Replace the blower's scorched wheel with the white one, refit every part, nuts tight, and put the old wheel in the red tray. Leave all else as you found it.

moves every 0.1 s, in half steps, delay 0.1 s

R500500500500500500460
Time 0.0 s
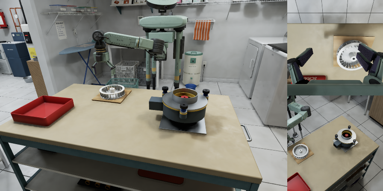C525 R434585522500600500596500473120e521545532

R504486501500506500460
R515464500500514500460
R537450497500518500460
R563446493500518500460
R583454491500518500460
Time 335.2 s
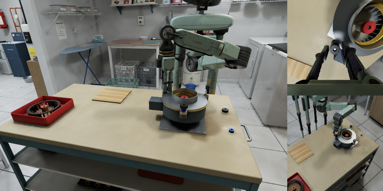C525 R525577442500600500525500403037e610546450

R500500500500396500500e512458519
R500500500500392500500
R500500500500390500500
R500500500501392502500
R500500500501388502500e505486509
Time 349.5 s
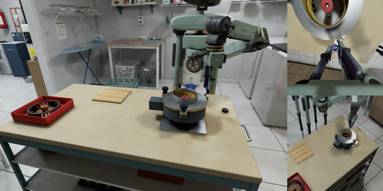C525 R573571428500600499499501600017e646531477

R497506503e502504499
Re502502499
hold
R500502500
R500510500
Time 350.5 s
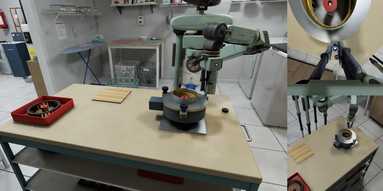C525 R571576430500600501484499599017e647534476

R500518500
R500516500
R500510500
hold
hold
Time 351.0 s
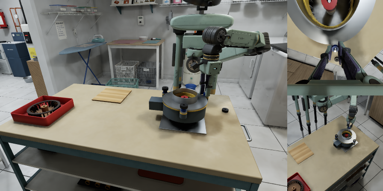C525 R571580430500600500484500599017e648536476

R500500500
hold
hold
hold
R500500500500500500528
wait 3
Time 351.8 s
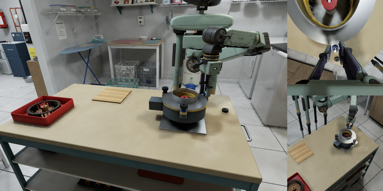C525 R571580430500600501484499599027e648536476

hold
hold
R502492499500490500500
R506474500500464500500e500486508
R520464504498438501500e509492514
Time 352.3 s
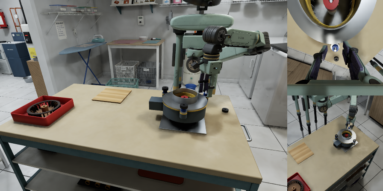C525 R572579430500600501477499597045e648535476

R546476513500422500500e526488538
R569494519500414500500e542486560
R584512522500412500500e553510563
R587532524502418499500e555522565
R582554521502426499500e550520566
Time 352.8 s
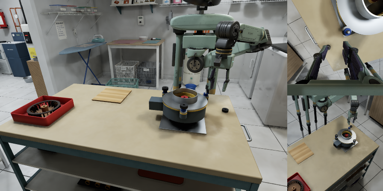C525 R588576435499600500416500554045e656534487

R564570518500442500500
R546584513500458500500
R529586506502462499500
R513572502501442497500e516530504
R505550503499436498500e511530496
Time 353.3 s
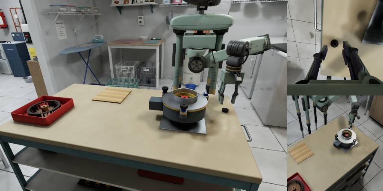C525 R602597438500600501400500507045e667540501

R501524502500462500500e506518498
R500506500500488500500
hold
hold
R500514500
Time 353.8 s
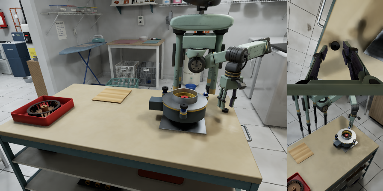C525 R602602438500600500402500482045e668544500

R500526500
R500528500
R498520501
R498510501
R500504500
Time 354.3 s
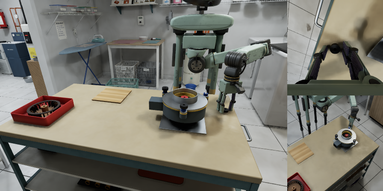C525 R602607438500600500402500482045e668546500

hold
R500500500500500500472
hold
hold
hold
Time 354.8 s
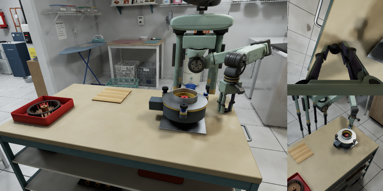C525 R602608438500600500402500482034e668546499

hold
hold
hold
hold
hold
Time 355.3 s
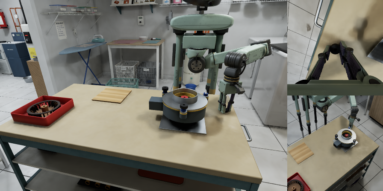C525 R602608438500600500402500482027e668546499

hold
R500476500500472500500
R500448500500442500500e493466511
R500422500500430500500e493474504
R499406498500434500500e489466505
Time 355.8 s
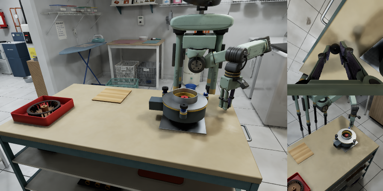C525 R602600438500600500410500456027e667543501

R497396499500458500500e487472498
R496394499e485484486
R489414497502498499500e483484480
R475440493502494499500e479490467
R443468484500466500500e468488449
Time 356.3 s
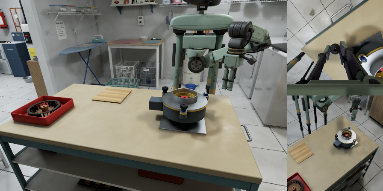C525 R600574438500600500425500433027e664536499

R415490476500434500500e454486433
R402500474500414500500e443476432
R405502477500404500500e441478439
R421500482500400500500e448468461
R443500484499406503500e461482470
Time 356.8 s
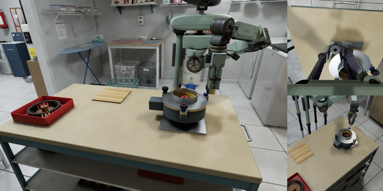C525 R577572432501600501486501401027e651531482

R468500491499442503500e483502478
R491502497e495508491
R502500499500496500500e500502500
hold
R500500500
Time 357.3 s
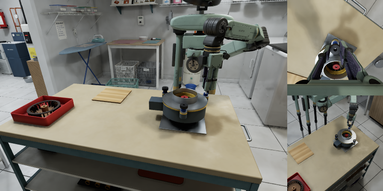C525 R571572430500600500522500403027e646530478

hold
hold
R501508502
R501518502
R500522500
R500518500
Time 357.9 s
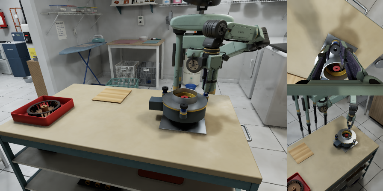C525 R571574430500600500522500402027e646530478

R500510500
hold
hold
R500502500500546500500
R500504500500592500500
R500504500500610500500
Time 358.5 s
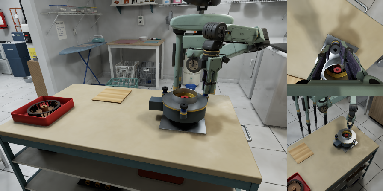C525 R571576430500600500499500400027e647535475

R500504500500612500500e503554470
R500504500500612500500e502536480
R500502500500610500500e502516493
R500502500500610500500e503500501
R500502500501610502500e501508497
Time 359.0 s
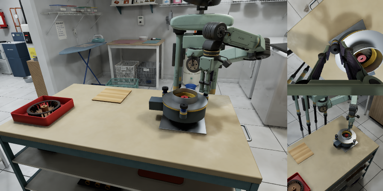C525 R571576430500600500419500441027e647542471

R500504500501612502500e503504501
R500504500500610500500e500502500
R500504500500610500500e503500501
R500504500500610500500e503496503
R500504500500612500500e502502499
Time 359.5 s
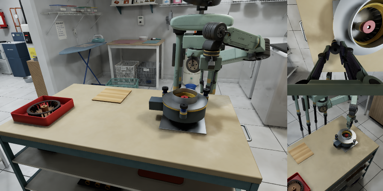C525 R571576430500600500413500548027e647541471

R500504500501610502500e502506499
R500504500500612500500e501508497
R500504500500612500500e501498502
R500502500500610500500e499504498
R500502500500608500500e500502500
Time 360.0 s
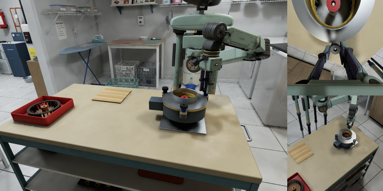C525 R571576430500600500498500600027e647542471

R500502500500610500500e500500500
R500502500500610500500e500500500
R500502500500610500500e501496502
R500502500500610500500e502502499
R500502500500610500500e502502499
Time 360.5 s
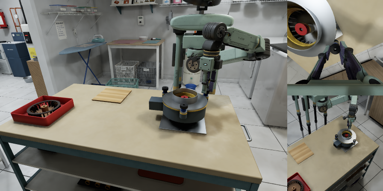C525 R571576430500600500578500562027e647542471

R500502500500610500500e501506497
R500504500500610500500e501496504
R500504500500610500500e501508497
R500504500500610500500e501522489
R500504500500604500500e501510496
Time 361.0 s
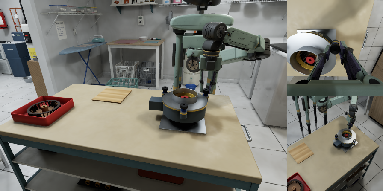C525 R571576430500600500589500455027e647544470

R500502500500564500500
R500502500500522500500
hold
hold
R500502500500500500510
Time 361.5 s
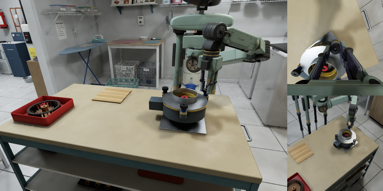C525 R571576430500600500565500424027e647544470

hold
R500502500
hold
R500500500500476500500
R500500500500432500500e501468518
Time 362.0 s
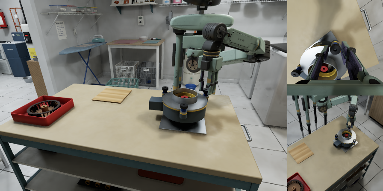C525 R571576430500600500565500424037e647544470

R500500500500400500500
R500498500500392500500
R500498500500394500500
R500500500500392500500e500480513
R500500500500390500500e502504499
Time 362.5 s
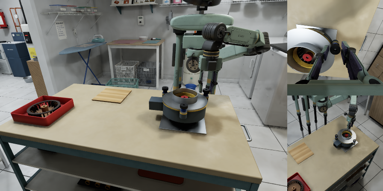C525 R571576430500600500600500497037e647534476

R499500498501390502500e502502499
R499500498500394500500e502500499
R501500502500394500500e500500500
R500500500500390500500e501500502
R500500500500392500500e499504498
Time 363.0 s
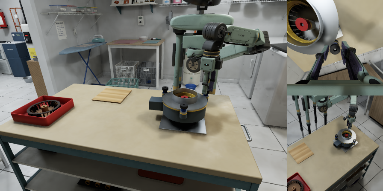C525 R571576430500600500545500590037e647534476

R500500500500392500500e500498500
R500500500500392500500e500500500
R500500500500392500500e500500500
R500500500500394500500e498498501
R500500500500392500500e499502498
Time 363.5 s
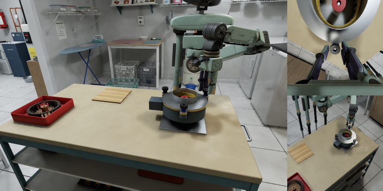C525 R571576430500600500456500590037e647534476

R500500500500392500500e500498500
R500500500500390500500e500500500
R500500500500392500500e500500500
R500500500500390500500e498498501
R500498500500390500500e499500498
